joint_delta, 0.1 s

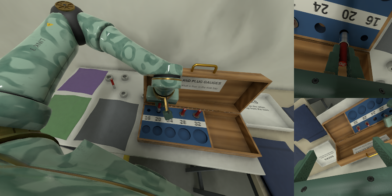R joints 169 42 -102 101 -93 144 -173, 295 -199 500, 12 1 -99, 0 100 1, 110. L joints 112 23 -108 123 -128 95 -92, 408 76 107, 25 7 -97, -26 96 0, 14. Torso joints 309. Base. Head 23 52. Camera 147 29 478, 57 24 -78, 39 -92 0

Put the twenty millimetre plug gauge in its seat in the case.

L496498497496496497500486 E500501
